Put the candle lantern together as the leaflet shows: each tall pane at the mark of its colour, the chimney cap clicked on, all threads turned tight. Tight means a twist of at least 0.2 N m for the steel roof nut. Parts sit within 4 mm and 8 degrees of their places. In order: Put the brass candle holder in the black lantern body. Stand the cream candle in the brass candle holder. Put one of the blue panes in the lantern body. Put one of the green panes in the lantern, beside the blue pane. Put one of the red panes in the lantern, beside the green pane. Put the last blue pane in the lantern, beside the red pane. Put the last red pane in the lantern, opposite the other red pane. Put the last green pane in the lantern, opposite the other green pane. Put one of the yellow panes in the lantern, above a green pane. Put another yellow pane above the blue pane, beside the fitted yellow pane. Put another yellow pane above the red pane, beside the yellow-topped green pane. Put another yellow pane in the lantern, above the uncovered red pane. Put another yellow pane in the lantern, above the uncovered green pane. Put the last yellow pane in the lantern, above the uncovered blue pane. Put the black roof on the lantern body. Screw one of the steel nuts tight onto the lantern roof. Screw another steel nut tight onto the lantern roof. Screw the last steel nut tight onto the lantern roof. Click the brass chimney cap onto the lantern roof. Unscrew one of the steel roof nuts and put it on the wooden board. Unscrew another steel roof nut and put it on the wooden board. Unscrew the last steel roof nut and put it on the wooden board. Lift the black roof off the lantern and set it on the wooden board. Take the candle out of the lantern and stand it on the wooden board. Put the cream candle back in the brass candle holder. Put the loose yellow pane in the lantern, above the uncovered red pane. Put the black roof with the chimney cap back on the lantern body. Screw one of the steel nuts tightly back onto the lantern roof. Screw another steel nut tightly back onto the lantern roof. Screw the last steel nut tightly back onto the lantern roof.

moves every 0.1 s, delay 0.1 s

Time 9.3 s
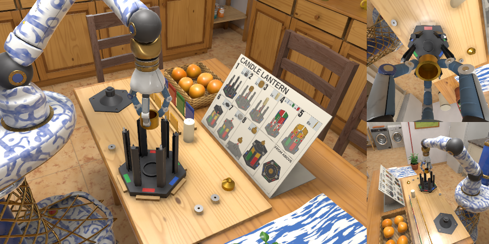C538 R480631425500600500584500446044t500470645i526515646m474515645e426556484

hold
hold
R500504499
R500511498
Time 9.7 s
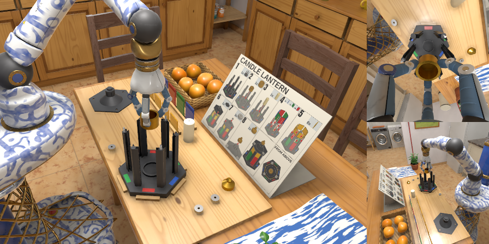C538 R480631425500600500584500446044t500470645i526515646m474515645e426556485

R500521498
R500530498i473484485
R500538499e514513501
R500543499e516516502
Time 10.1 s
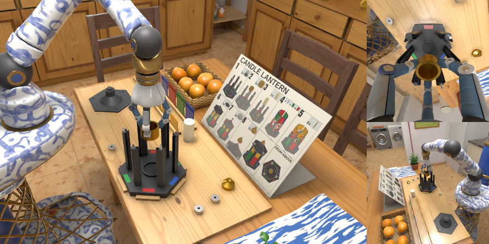C538 R480643425499600500584500446044t500470645i526515646m474515645e429558484

R499545499e516517500
R498545499e516517499
R499540500
R499533501
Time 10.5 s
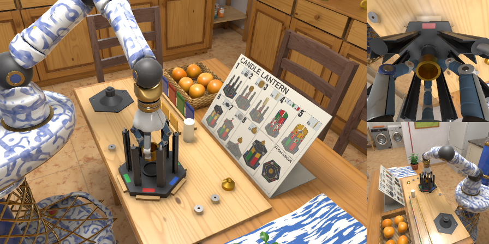C538 R480663424499600500584501446044t500470645i526515646m474515645e437566484

R499523500500500500500
R499514500
R500506500
hold
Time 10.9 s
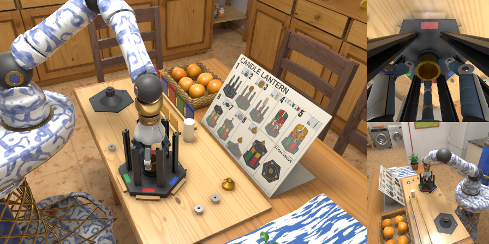C538 R480672424499600500584501446044t500470645i526515646m474515645e441570483

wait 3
R500500500
R501503500
R502505501
R502505501
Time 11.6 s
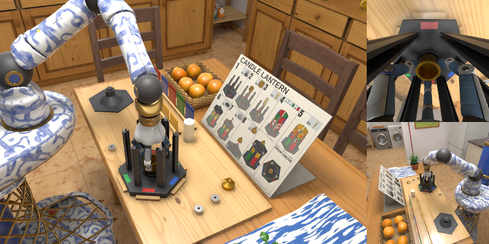C538 R480673425499600500584501446044t500470645i526515646m474515645e442571483

R501504500
R500504500
R500505500
R500505500
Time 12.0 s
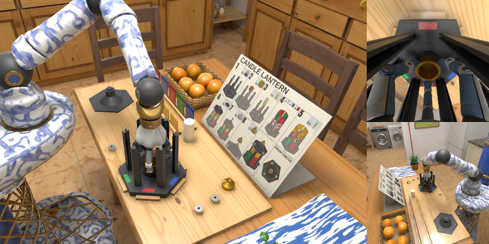C538 R481675425499600500584501446044t500470645i526515646m474515645e443572483

R500504500
R500499500
R500499500
hold
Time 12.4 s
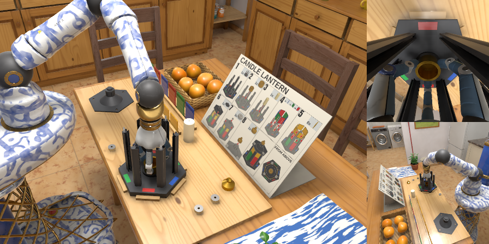C538 R481676425499600500584500446044t500470645i526515645m474515645e443572482

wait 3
Rt500515494i481488491m520489491
Rt500505498i494496498m506497498
Rt500499500i501500500m499500500
Rt500499500i501501500m499501500
Rt500498500i501501500m499501500
R500499500t500498500i501501500m498501500
R500494500t500497500i502502500m497501500
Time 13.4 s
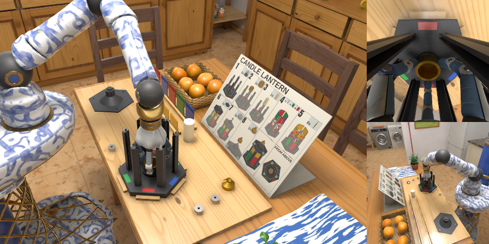C538 R481676425499600500584500446049t500468646i528516646m472516646e443572482

R500486501
R500474501t500498500i502501500m498501500
R501464500t500498500m498501500
R501456500t500498501i502501501m499501501e484483504
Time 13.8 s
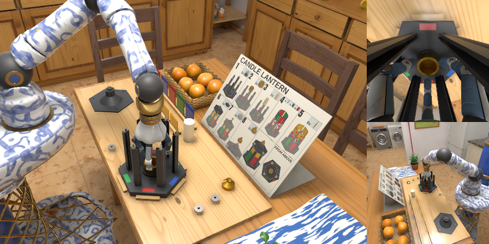C538 R481670425500600500584500446054t500465646i530518646m469517646e440569483

R501452501m499501501e483483504
R501449501e483482502
R502450502t500499500m499501500e484484501
R508455511500498500500i501500500e486489503
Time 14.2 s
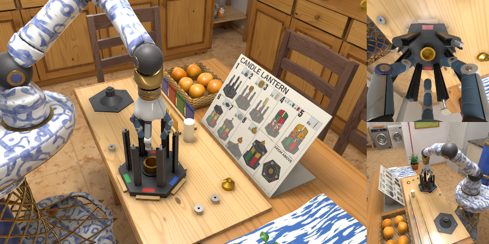C538 R481649425500600500584500446058t500463647i532519647m468518647e432561484

R516463521500496500500
R523479531500494501500
R528495538500491501500
R530504542501489500500e505511513
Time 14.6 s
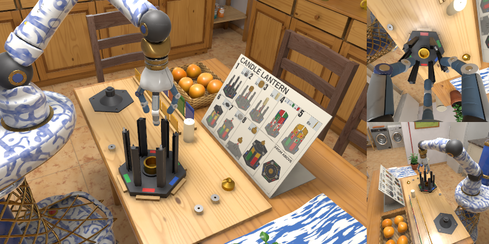C538 R487633434500600499587500450060t500462647i533519647m467519647e427557487

R529508541501489499500
R528516539501490500500
R526523537500490500500
R523531532500489499500
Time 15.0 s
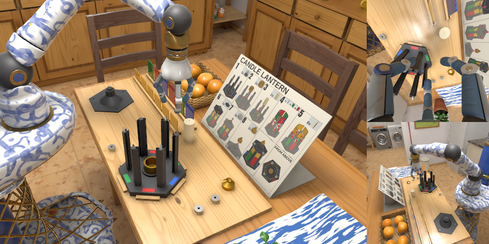C538 R499637452499600499594501465060t500462647i533519647m467519647e430563492

R520537528501490499500e512521510
R516538522501492499500e512521509
R512535518501494499500e510518507
R507526511
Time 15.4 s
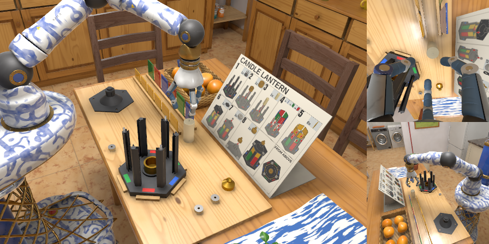C538 R507652465499600499598501479060t500462647i533519647m467519647e436572496

R504517504500499499500
R501508501
R500502500
hold
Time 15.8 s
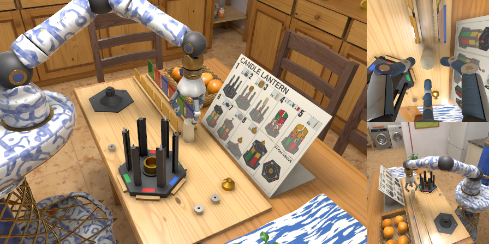C538 R510660468500600500598500482060t500462647i533519647m467519647e438576498

hold
hold
R499504500t500505500i495497500m505497500
R499510499t500511500i490495500m510494500
R499516499t500512500i489494500m510494500
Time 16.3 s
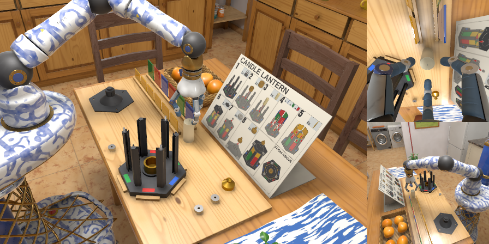C538 R509661468500600500598500482058t500463647i532518647m468519647e438576498

R499520499i493496500
R499518500t500508497i490494496m510494496
R500511500t500502500i498499500m502499500
R499505500t500504499i494497498m505497498
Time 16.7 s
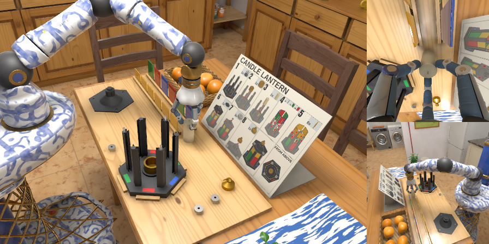C538 R509668468500600500598500482035t500475646i522513646m478513646e439579498

Rt500515494i481489491m518490491
Rt500525487i469482479m531482480
R500501500t500527485i466480476m533481477
Rt500524488i470482480m530483481
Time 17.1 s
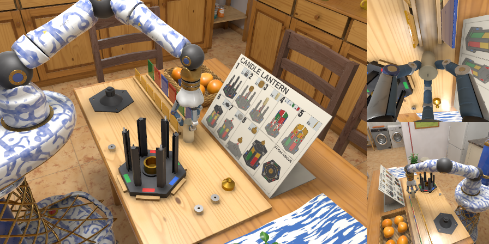C538 R509670468500600500598500482032t500477645i521512645m479512645e440580498

Rt500519491i475485485m525486486
Rt500522489i472483482m528484483
Rt500525487i469481479m531482479
R500499500t500523488i470482480m529483481
R500494500t500518492i476485486m524486487
R500486499
R498474497500499500500e493489499
R496464495500498500500e491484497
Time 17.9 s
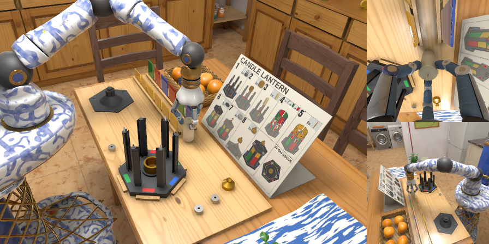C538 R509667467500600500598500482032t500476645i521512646m479512645e439578498

R493457490500494500500t500520490i474485485m525486485e489478493
R490454484500490500500t500523489i472483483m528484483e487475490
R487454482500488501500t500525487i469482480m530482480e486475488
R485455481500487501500t500526486i468481478m532482479e486475486
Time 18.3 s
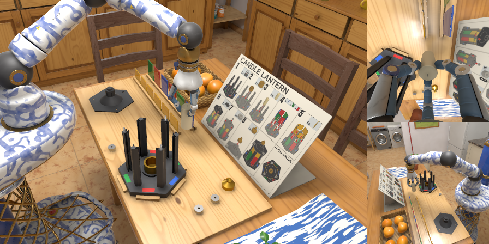C538 R506649463501600500600499491032t500476646i521512646m479512645e434569495

R485456479500486501500m531482479e486476484
R485457478501485501500i469481479e486478483
R484459475501486500500t500525487
R480464472500486500500
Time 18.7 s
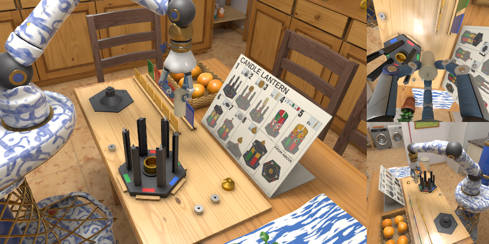C538 R500629454501600500599499512032t500477645i521512645m479512645e427558488

R476475466500486501500
R473486462500486501500
R472496459500486500500e488487483
R472505461499488500500
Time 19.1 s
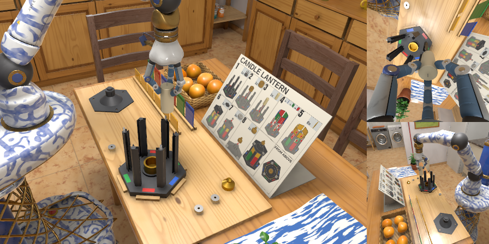C538 R490618439501600501594499533032t500477645i521512645m479512645e420549479

R480523472499492501500
R487539483500495501500
R494547492
R498549498e517512504
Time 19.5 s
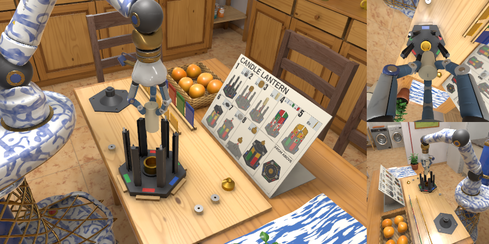C538 R481628425501600502589499546032t500477645i521512645m479512645e419547474

R499546500499500500500e518514505
R499540500e515512503
R499528500
R500517501
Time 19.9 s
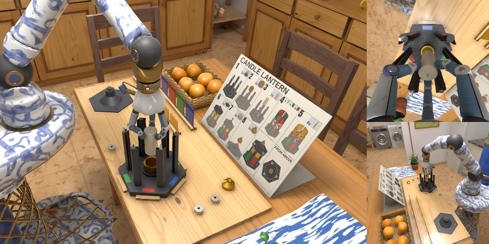C538 R481648425501600501589499546032t500477645i521512645m479512645e427553475

R500508501
R500502500
hold
hold
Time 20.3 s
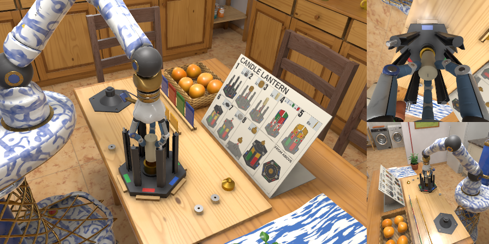C538 R481653425501600501589499546032t500477645i521512645m479512645e429554475

hold
R500501500
R500503499
R500504498
R499505498
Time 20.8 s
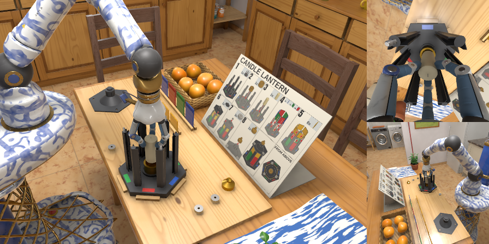C538 R481654425501600501589499546032t500477645i521512645m479512645e429554475

R499505499
R500505500
R500505501
R500505500
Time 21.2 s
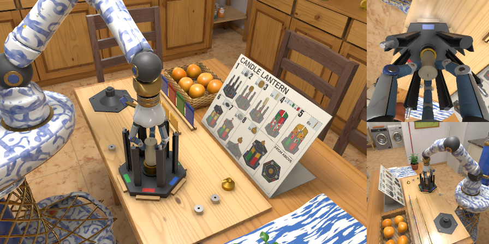C538 R481656424501600501589499546032t500477645i521512645m479512645e430555474

R500505500
R500505500
R500505500
R500505500
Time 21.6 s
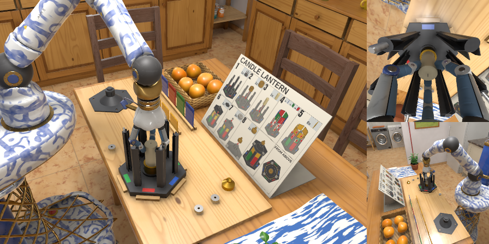C538 R481659424501600501589499546032t500477645i521512645m479512645e431556474

R500505500
R500505500
R500505500
R499505500
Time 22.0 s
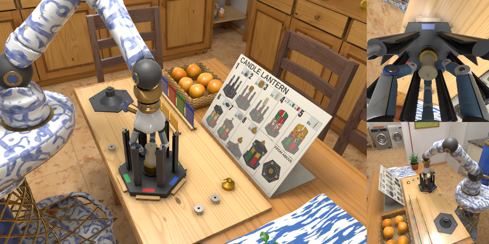C538 R481661424501600501589499546032t500477645i521512645m479512645e432557474

R499505500
R500505500
R500504500
R500502500
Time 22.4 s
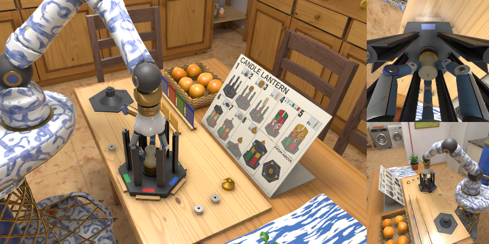C538 R481664424501600501589499546032t500477645i521512645m480512645e433558474

R500499500
hold
R500500500
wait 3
Rt500523488i472482482m528483482
Rt500511496i486491494m514492494
Rt500499500i500500501m500500501
R500499500i501501500m499500500
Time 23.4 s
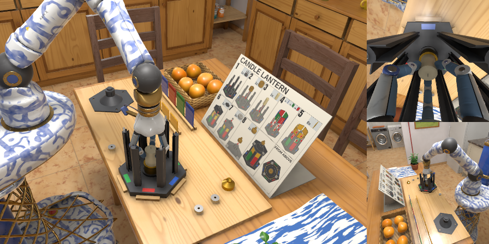C538 R481664424501600501589499546032t500476645i521512646m479512645e434558473

Rt500499500m499501500
Rt500499499i501501499m499501499
Rt500497499i502501499m498501499
hold
R500500500
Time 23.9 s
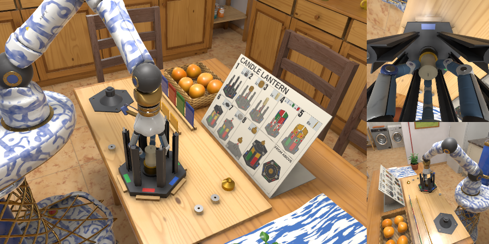C538 R481663424501600501589499546038t500473645i524514646m477514646e433558473

Rt500499501i501501501m498501501
Rt500498501i501501501m498501501
Rt500498501i502501501m498501501
hold
R500495500
R500489500
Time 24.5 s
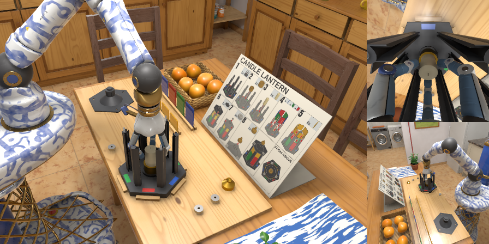C538 R481663424501600501589499546045t500470646i526515646m474515646e434558473

R500478500
R501466500
R501456501
R501452501i499500500e480486503
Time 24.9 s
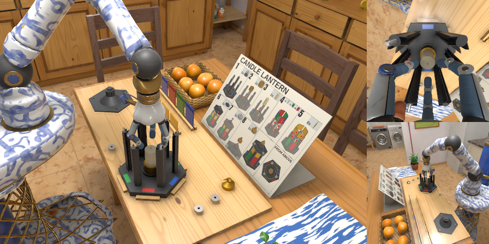C538 R481651424501600501589499546045t500469646i527515646m474515646e429554474

R506455510t500505500i496498500m504498500e483489506
R512463523t500510500e487493510
R517478535t500506500i496498500e493499514
R521493543t500504500i496498500m504498500e499505518
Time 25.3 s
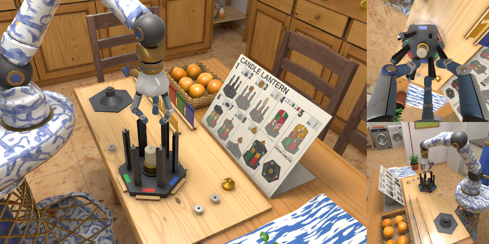C538 R484633431501600501589499546036t500476646i524514647m477513646e421549476

R523503546t500502500i496498500m504498500e504509520
R522508547i496497500e506511520
R522512546500501500500t500504499i495497498m505497498
R522515545t500499500i500499500m499500500
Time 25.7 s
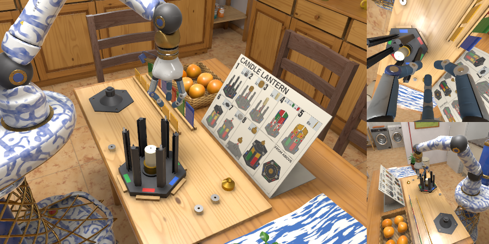C538 R493635452500600500589500546028t500479646i519511647m481511646e422552485

R521517544t500502500i496498499m503498499
R520519542t500508497i489494495m510494495
R520521542t500515494i481490490m518489491e511521518
R521522543t500497501i503502502m498501502
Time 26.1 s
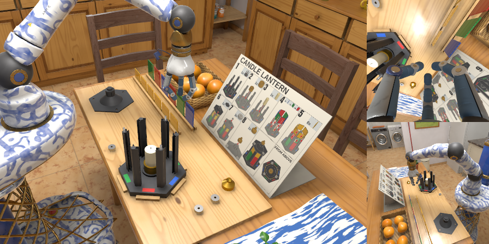C538 R502643471500600500589500545014t500484644i512507644m487508643e426559492

R519522539
R516522532t500490504
R511520522
R506517512
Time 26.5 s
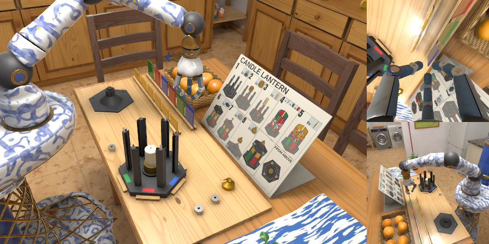C538 R509653488500600500589500545024t500479646i517510647m483509646e431569499

R502510503m499501500
R501503500
R500500500500500500500
hold
hold
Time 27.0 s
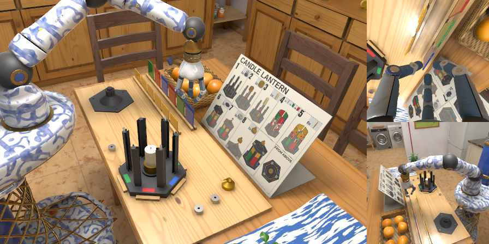C538 R510656490500600500589500545026t500479646i518510647m482510646e433572500

R501504500t500501500i499499500m501500500
R501510500t500505500i495497500m504498500
R502518501
R502523501t500505500i495497500m504497500e505513505
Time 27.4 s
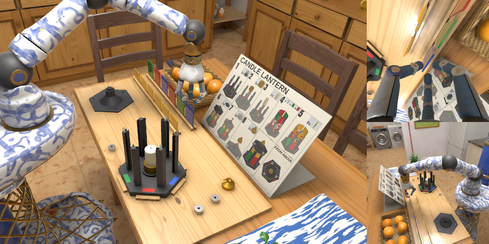C538 R510660490500600500589500545021t500482646i516509647m484510647e433573500

R501520500t500505500i495497499m504497500
R500513500t500505500i495497500m504497500
R499506500t500505500i495497500m504497500
Rt500505500i496497500m505498500
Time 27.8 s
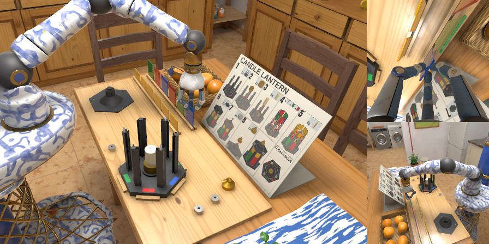C538 R510667490500600500589500545009t500488647i510506647m488507647e436578502

R500500500t500499500i500500499m505497500
Ri501500499m505497499
Rm505496499
Rt500508497i492495496m507495495
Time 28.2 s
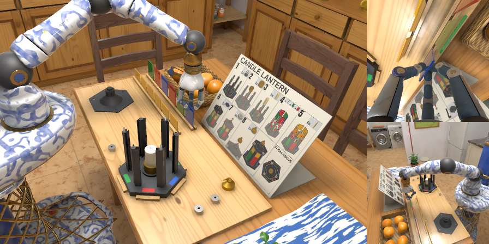C538 R511667490500600500589500545006t500487647i509506646m493505647e436578502

Rt500519490i479487486m519488485
Rt500528482i469482473m529483472
R500498500t500529480i468481470m531481469
R500493500t500528481i469482471m530482470
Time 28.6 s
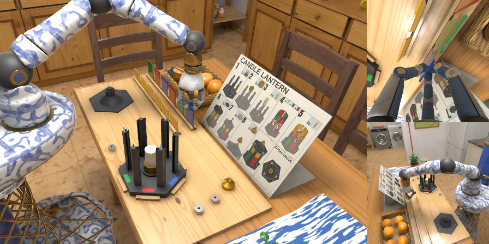C538 R510668490500600500589500545000t500490646i506504645m495504645e436578502

R500485500
R500472500
R500462500500501500500
R500454498500503500500
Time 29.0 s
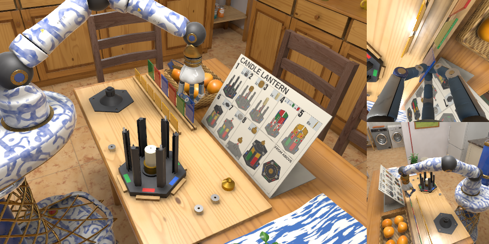C538 R510658490500600500589500545000t500490646i505504645m495504645e434575501

R499451494501506500500e491483493
R497455485502510499500e491483491
R494462476502513499500e492483488
R492469469502515500500e493484487
